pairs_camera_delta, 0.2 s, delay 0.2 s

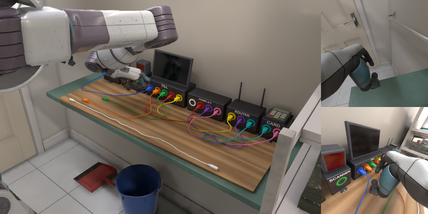R -102 -86 1412, 30 64 71, 94 -8 -32, 13, tips 24 35 133, 26 82 135, 8 54 93. L -519 -237 1630, 14 70 70, 84 28 -45, 15, tips 24 -33 133, 26 -84 135, 9 -54 93. Base. Camera 730, 0 -86 -51

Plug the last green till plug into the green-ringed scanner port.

R: position x=-32 y=-2 z=-2 rotation rx=-0.6 ry=-17.3 rz=-6.5 grip=+1 thumb thumb_x=+0 thumb_y=+0 thumb_z=+0 index index_x=+0 index_y=+0 index_z=+0 middle middle_x=+1 middle_y=+0 middle_z=+0 | L: position x=+0 y=-1 z=+0 grip=-1 thumb thumb_x=+0 thumb_y=+0 thumb_z=+0 index index_x=+0 index_y=+0 index_z=+0 middle middle_x=+0 middle_y=+0 middle_z=+0 | base forward=+0 left=+0 turn_left=+0.0
